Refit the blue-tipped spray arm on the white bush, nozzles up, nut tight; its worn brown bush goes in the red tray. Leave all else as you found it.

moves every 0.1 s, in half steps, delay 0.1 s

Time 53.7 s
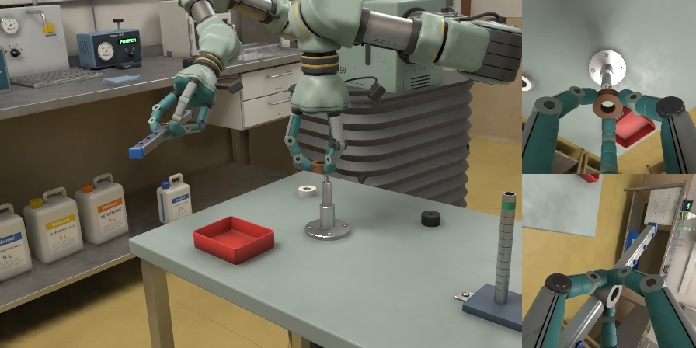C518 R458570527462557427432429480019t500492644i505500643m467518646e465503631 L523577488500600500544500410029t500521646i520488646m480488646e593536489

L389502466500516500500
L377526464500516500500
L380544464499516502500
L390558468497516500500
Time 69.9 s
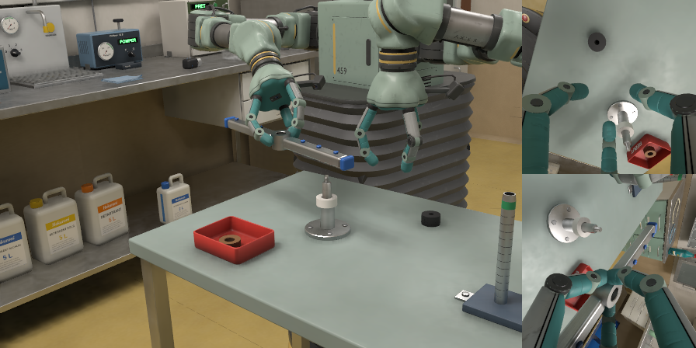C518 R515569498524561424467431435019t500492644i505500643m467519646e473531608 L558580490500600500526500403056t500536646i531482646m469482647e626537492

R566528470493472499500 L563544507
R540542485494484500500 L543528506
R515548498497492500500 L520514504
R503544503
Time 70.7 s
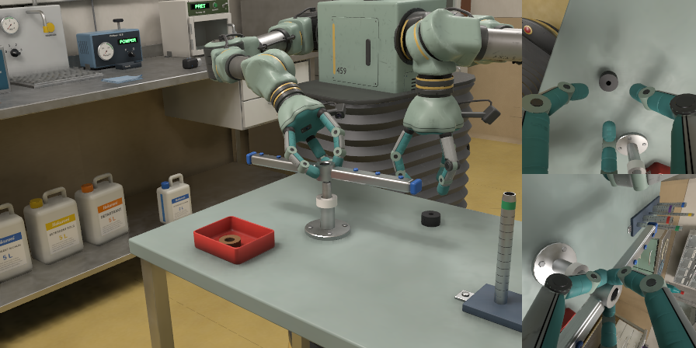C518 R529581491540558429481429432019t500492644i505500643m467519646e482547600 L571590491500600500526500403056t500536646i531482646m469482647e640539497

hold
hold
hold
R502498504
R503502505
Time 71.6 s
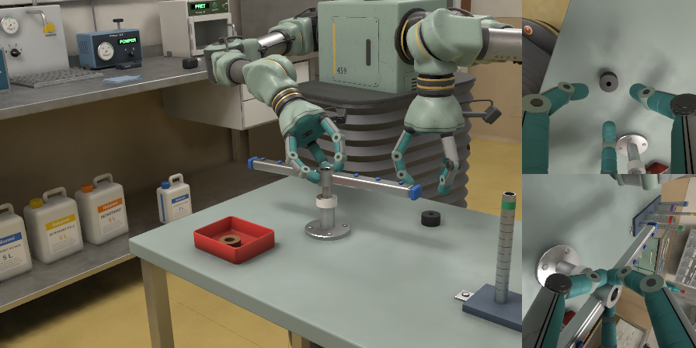C518 R529584491540557428480429432019t500492644i505500643m467519646e481548600 L571590491500600500526500403056t500536646i531482646m469482647e641539498

R502510504
R502508504
R500508503
R499508504
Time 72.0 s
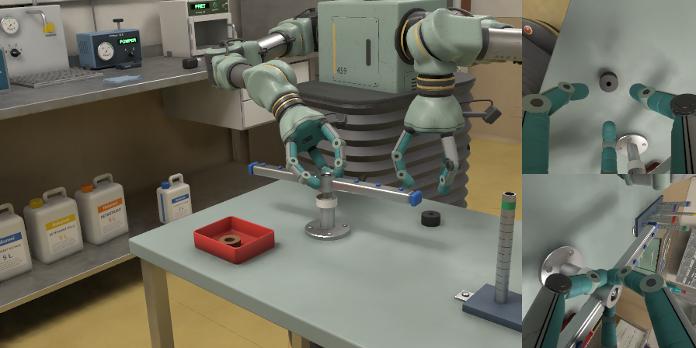C518 R529586491540557428480429432019t500492644i505500643m467519646e481550600 L571590491500600500526500403056t500536646i531482646m469482647e641539498

R499510504
R499510504
R499510504
R500508503
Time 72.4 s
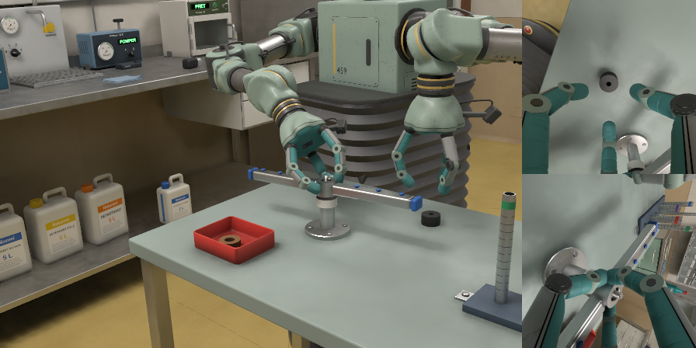C518 R529589491540557428480429433019t500492644i505500643m467519646e482552600 L571590491500600500526500403056t500536646i531482646m469482647e641539498

R502506504
hold
R500500506
Rm533479483
hold
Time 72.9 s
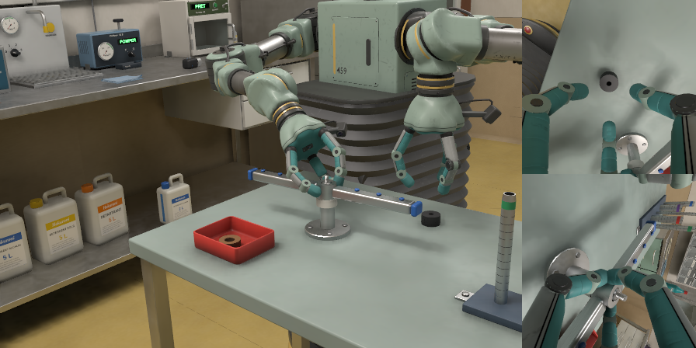C518 R529590492540557428480429433018t500492643i505500643m467520646e482553600 L571590491500600500526500403056t500536646i531482646m469482647e641539498

R502496504t500519488
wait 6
Rt500518487i476490479
hold
Rt500510493i485495489m521487492 L500500503i499500500m501500500
Rt500500499i499501499m504497499 L500510503t500495499i493504498m507504498
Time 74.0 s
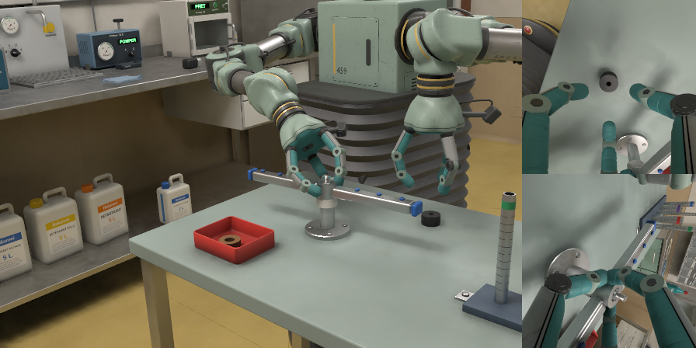C518 R529590492540557428480429433019t500492643i505500642m467520646e482553600 L571590491500600500526500403056t500536646i531482646m469482647e641539498

Rt500496500i503503501m499500500 L502526501t500499500i499500500m501500500
Rt500495500i504504501m498501500 L503546500t500494499i493504498m507504498
Rt500495500i504505501m498501500 L503558500t500500501i501500501m500500501
Rt500490501i508507501m495502500 L503560500t500497499i496503499m505503499
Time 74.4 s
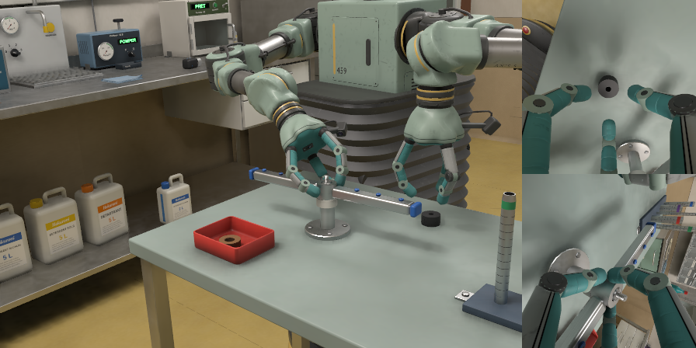C518 R529590492540557428480429433026t500487643i509502643m465521646e482553600 L571596491500600500526500403046t500532646i526485645m473484645e641540498

Rt500479502i524516502m487507500 L502550501t500501501i502499501m498499501
Rt500472503i528518503m481510500 L502534501
Rt500474502i526516502m483510500 L500518503
Rt500483501m491505500
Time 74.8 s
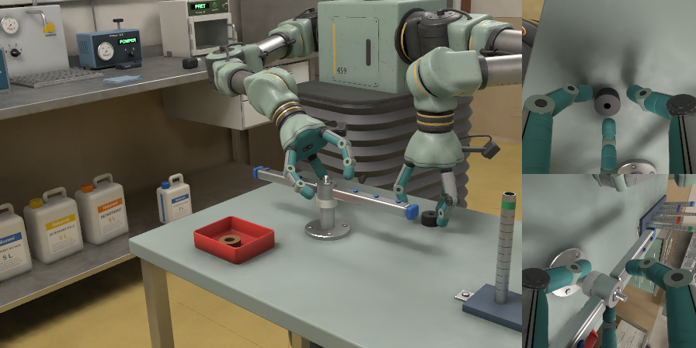C518 R529590492540557428480429433070t500463646i531518646m451528647e482553600 L572605491500600500526500403047t500532647i527485646m473484646e641542498

Rm499501500
Rm503498500
Rm505497500 Lt500495500i496502500m504502500
Rt500501500m506496500
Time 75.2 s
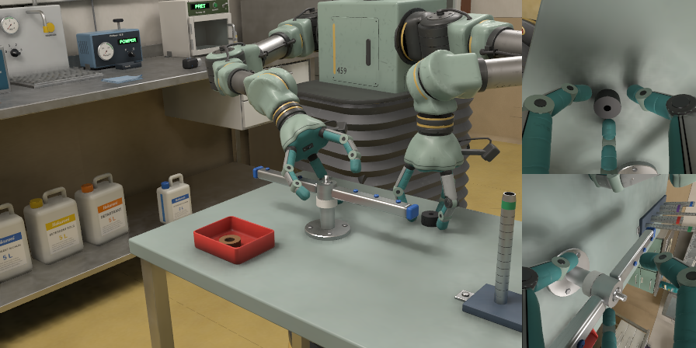C518 R529590492540557428480429433089t500451646i542524646m447531647e482553600 L572606491500600500526500403048t500532647i528484646m472484646e641542498

Rt500501500m506496500 Lt500495500m504502500
Rm506496500 Lt500495500i496502500m504502500
Rm506496500 Lt500495500i496502500m504502500
Rm505497500 Lt500495500m504502500
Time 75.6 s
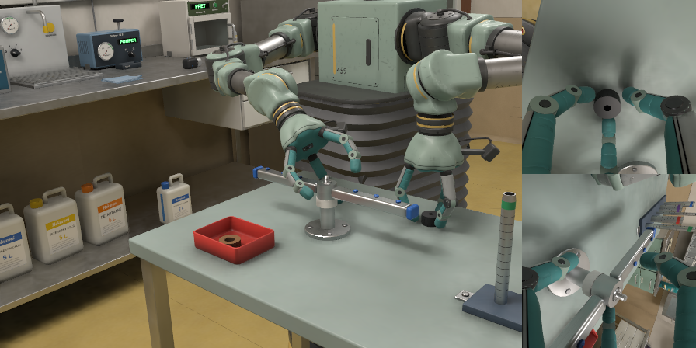C518 R529590492540557428480429433083t500452646i542524646m454526647e482553600 L572606491500600500526500403037t500526647i523487646m477486646e641542498

Lt500495500i496502500m504502500
Lt500495500i496502500m504502500
Lt500495500i499501500m501501500
Lt500496498i495503498m505503498
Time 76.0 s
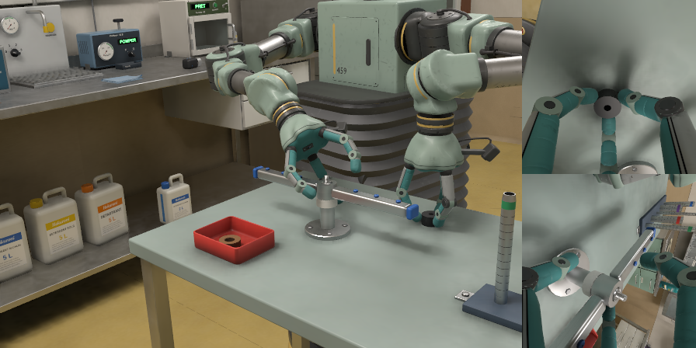C518 R529590492540557428480429433080t500452646i542524646m458524647e482553600 L572606491500600500526500403029t500521647i520488647m480488647e641542498

Lt500491495i488507494m512507494
Lt500486492i481511489m519511489
Lt500486493m519511490
hold
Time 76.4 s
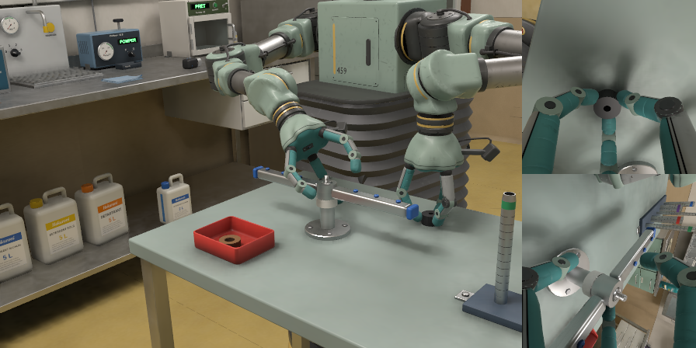C518 R529590492540557428480429433080t500452646i542524646m458524647e482553600 L572606491500600500526500403026t500519646i519489646m481489646e641542498

Li483511491
hold
hold
R498490506
R495480512
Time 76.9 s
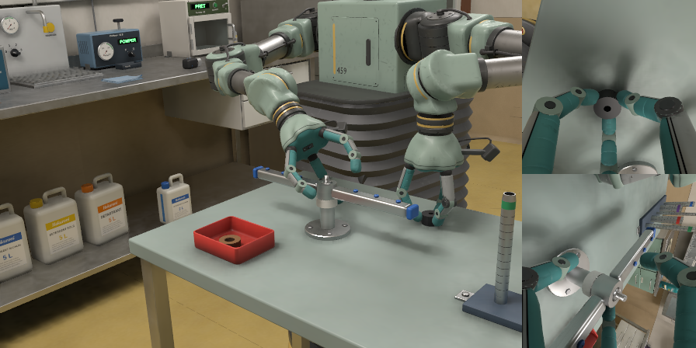C518 R529590492540557428480429433080t500452646i542524646m458524647e482553600 L572606491500600500526500403026t500519646i519489645m481489646e641542498

R489460522
R485442529 L500494503
R474432536502504501500 L500484503
R464434541503508500500 L500470503
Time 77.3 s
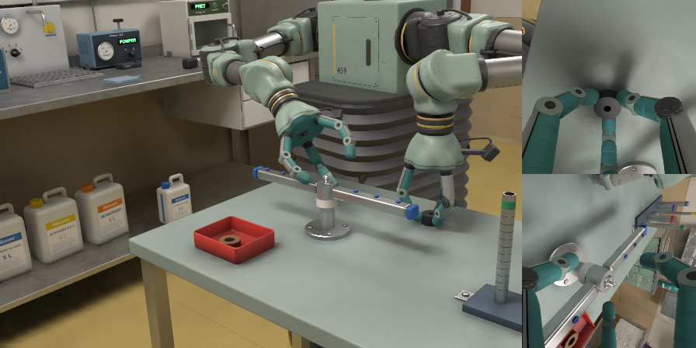C518 R527583495539557428480429433080t500452646i542524646m458524647e478549603 L572605491500600500526500403026t500519646i519489645m481489646e641542498

R442448545504520501500 L493446502499492502500
R421462548504530501500 L482426503499480502500
R403476550506542502500 L459414501500456500500
R393484552507548501500 L435410499500434500500
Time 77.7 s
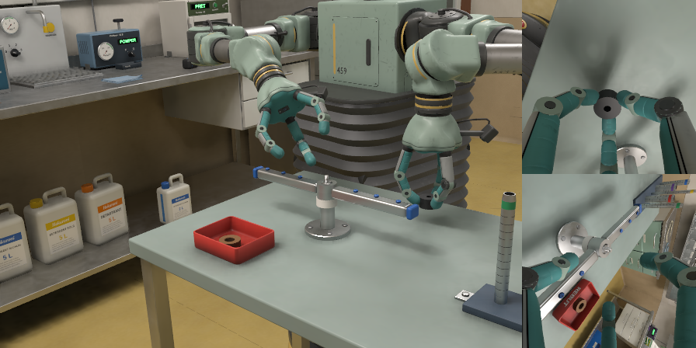C518 R515574503529559425471430434080t500452646i542524646m458524647e471539610 L570596491499600500533500406026t500519646i519489645m481489646e641541498

R387488553504550501500 L411412499500410500500i482510491m519509491
R384488553504550501500 L398416498500396500500
R386490551502552501500 L391426497500390500500
R387488553499552502500 L388438497500388500500e372484479
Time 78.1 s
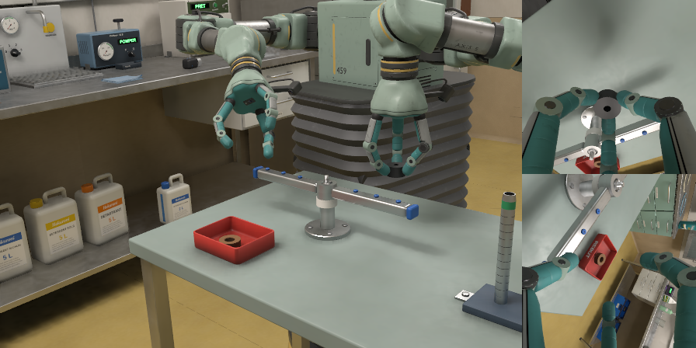C518 R494572512504562422453432444080t500452646i542524646m458524647e463533621 L553580490500600500579500438026t500519646i519489646m481489646e624540492

R389488551496552502500 L385460498500392500500e373480487
R389488551496550502500 L388480497500398500500e385486495
R393490547494548500500 L408502499499418502500
R402492545493544502500 L433516500499442502500
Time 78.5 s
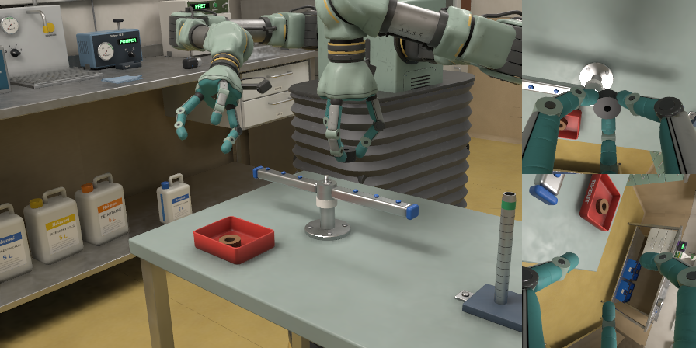C518 R472571521478560423438431463080t500452646i542524646m458524647e458532630 L533574489500600500600500500026t500519646i519489646m481489646e602536489

R424492535493536502500 L465518501499468502500
R449492525496524502500 L486516501
R475494513499512502500
R491496508
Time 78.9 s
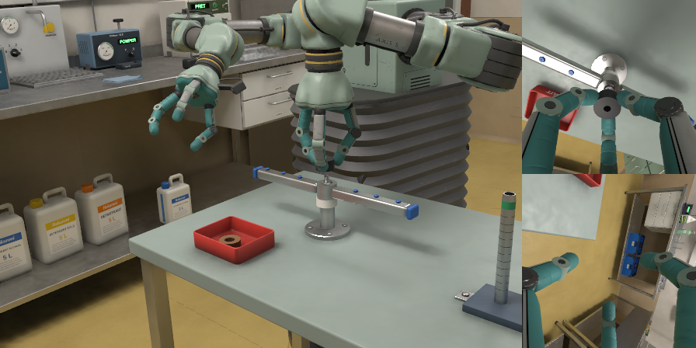C518 R459570527462558427433429479080t500452646i542524646m458524647e456533635 L526578489500600500598500520026t500519646i519489646m481489646e593539489

R499498504500502500500
hold
R500498503
hold
L502500504
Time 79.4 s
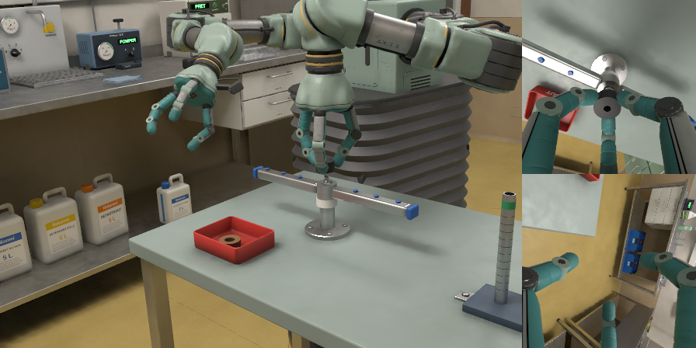C518 R458570527461558428432429480080t500452646i542524646m458524647e456533635 L526578489500600500598500520026t500519646i519489646m481489646e593539489

L505502504
L505506504
L505510504
L503514505
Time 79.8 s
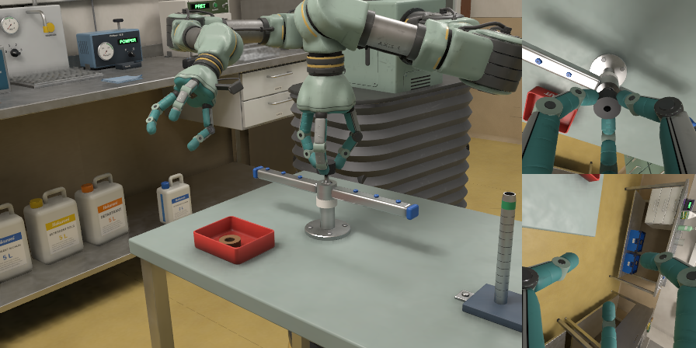C518 R458570527461558428432429480080t500452646i542524646m458524647e456533635 L526579489500600500598500520026t500519646i519489646m481489646e594540489

L502514504
L500510503
L500506503500502500500
L502502504500516500500
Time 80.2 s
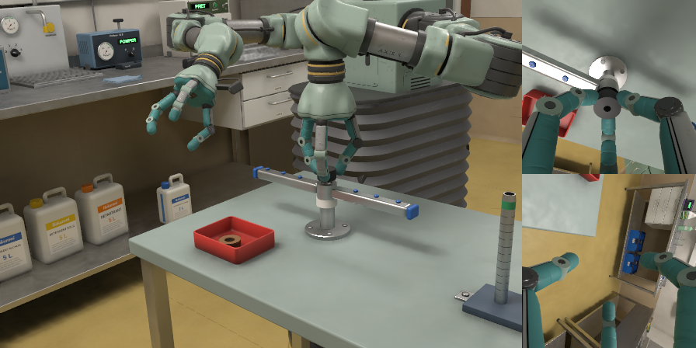C518 R458570527461558428432429480080t500452646i542524646m458524647e456533635 L527582489500600500598500520026t500519646i519489646m481489646e595542489

L502500504500538500500
L502498501498576499500
L502500501498610499500
L502500501498632499500i483511491m520509490
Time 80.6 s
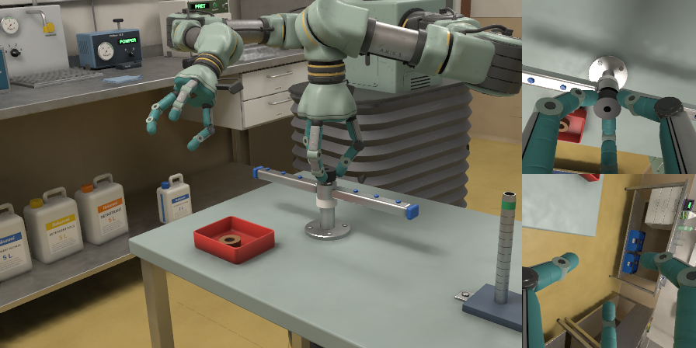C518 R458570527461558428432429480080t500452646i542524646m458524647e456533635 L527582489500600499599500489026t500518646i518488646m481489646e595541489

L502498501501640498500
L500500500501640498500
L500500500500640497500
L502500501498640499500
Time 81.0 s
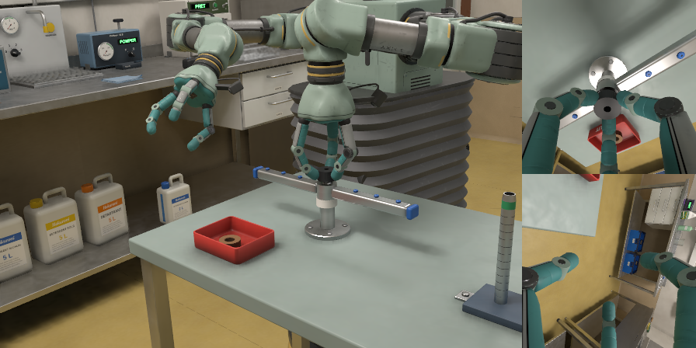C518 R458570527461558428432429480080t500452646i542524646m458524647e456533635 L526582488500600500556500417025t500519646i518488646m481489646e596536489

L500498503498640499500
L500500503500640500500
L500500503500640500500
L500500503500640500500i484511491m521508489
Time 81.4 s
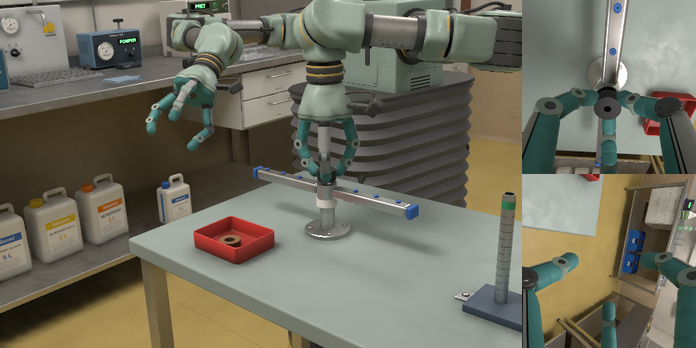C518 R458570527461558428432429480080t500452646i542524646m458524647e456533635 L526582488500600500472500404025t500519646i518488646m481489646e596532489

L500498503498640499500
L500500503498640499500
L500500503498640499500
L500500503498638499500
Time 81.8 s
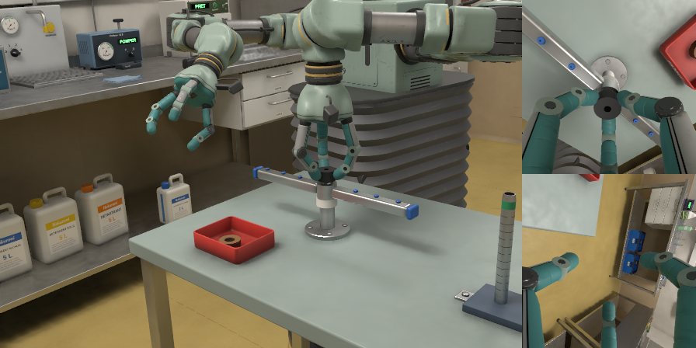C518 R458570527461558428432429480080t500452646i542524646m458524647e456533635 L526582489500600500408500461025t500519646i518489646m481489646e596528490

L500500503500638500500
L502498504500640500500
L502500504500640500500
L502500504498640499500
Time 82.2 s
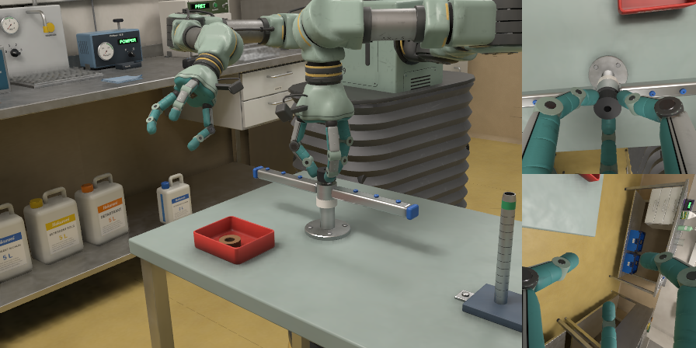C518 R458570527461558428432429480080t500452646i542524646m458524647e456533635 L526582489500600500411500545025t500519646i519489646m482489646e596525490

L502500504498640499500
L502498504498640499500
L503500503500640500500
L503500503500640500500
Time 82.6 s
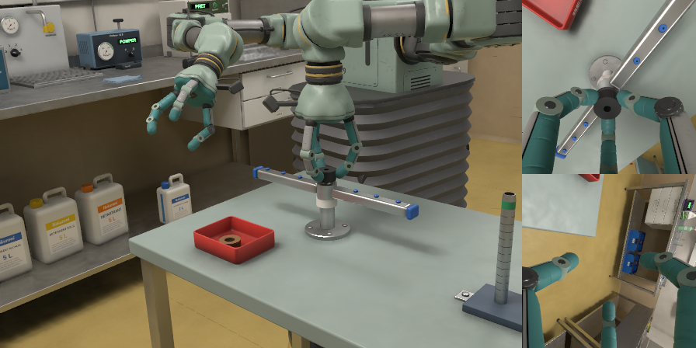C518 R458570527461558428432429480080t500452646i542524646m458524647e456533635 L526582489500600499478501598025t500519646i519489646m482489646e596522491

L503500503500632500500
L503498503500592500500
hold
hold
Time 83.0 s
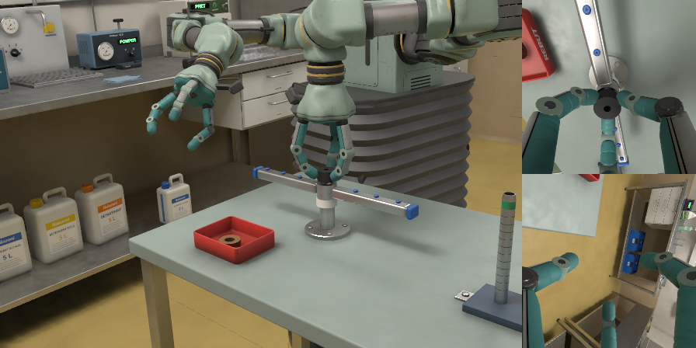C518 R458570527461558428432429480080t500452646i542524646m458524647e456533635 L526582489500600500547500588025t500519646i519489646m482488646e597520491

hold
hold
L499498502498498499500t500494498i491506496m510504496
L500496500498488499500t500501500i499500500m501500500
L498496499500450500500t500501500i501499500m499499500
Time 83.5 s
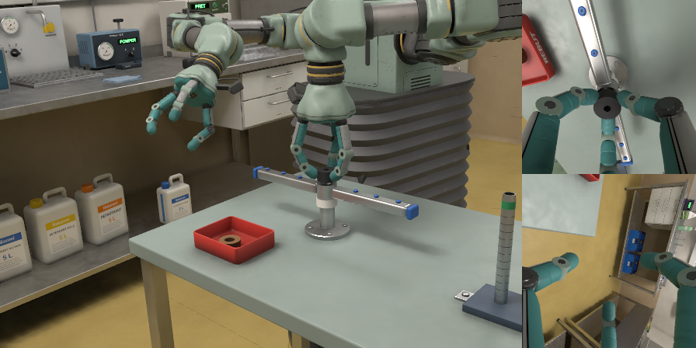C518 R458570527461558428432429480080t500452646i542524646m458524647e456533635 L526582489500600500548500587026t500519646i519489646m482488646e597520491

L500496500500406500500t500502500i502498500m498499500
L500498500500378500500t500503500i503498500m497498500
L500498503499370502500t500506500i504497500m496498500
L500498503499368502500t500506499
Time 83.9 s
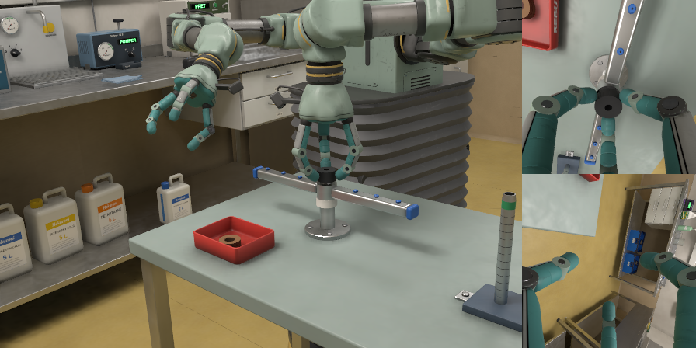C518 R458570527461558428432429480080t500452646i542524646m458524647e456533635 L526582489500600500494500600033t500523647i522487646m479487646e597521491

L502496504499368502500t500505500i502499501
L500496503500366500500t500502500m498500500
L500496503500366500500
L500496503500368500500m499500501
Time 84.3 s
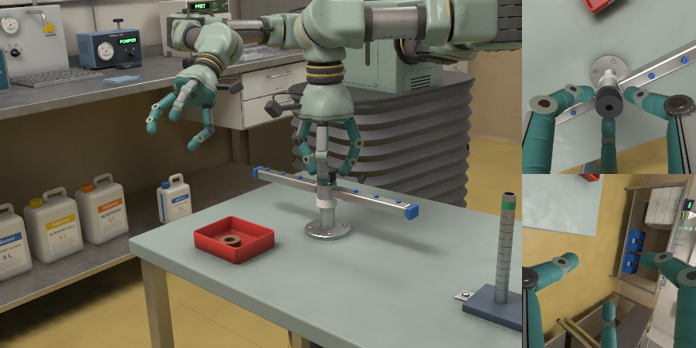C518 R458570527461558428432429480080t500452646i542524646m458524647e456533635 L526582489500600500422500562041t500529646i525486647m476486646e597524490

L500496503499368502500
L500498503499368502500
L502498504499368502500
L502496504500368500500
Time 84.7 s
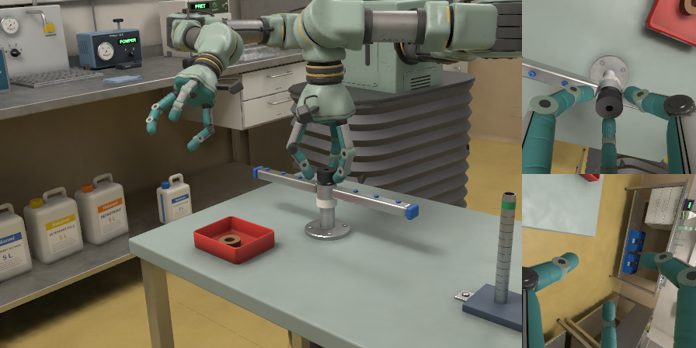C518 R458570527461558428432429480080t500452646i542524646m458524647e456533635 L526582489500600499401500484041t500529646i525486647m475486647e597527490

L500496503500368500500
L500496503500366500500
L500498503500366500500
L500498503499368502500
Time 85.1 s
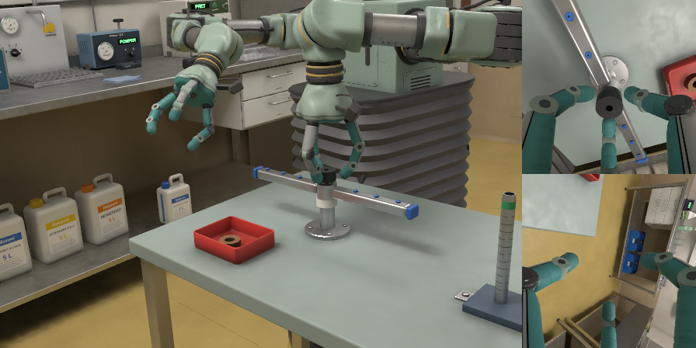C518 R458570527461558428432429480080t500452646i542524646m458524647e456533635 L526582489500600500446500416041t500529646i525486647m475486647e596530490

L502498501499368502500
L502498504500368500500
L502496504502368501500
L500496503500368500500
